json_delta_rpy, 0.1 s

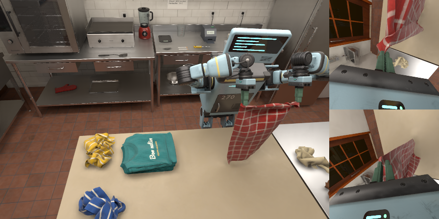R 436 -143 1364, 54 -1 -84, -84 -1 -54, 9. L 434 152 1363, 54 0 -84, -84 9 -54, 2. Base. Camera 1165 -648 2004, -74 10 -67, 11 99 3

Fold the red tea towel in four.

{"right": {"grip": 0.04}, "left": {"position": {"x": 0.1, "y": -0.6, "z": -0.3}, "rotation": {"roll": 2.2, "pitch": 0.1, "yaw": -3.4}, "grip": 0.00}}
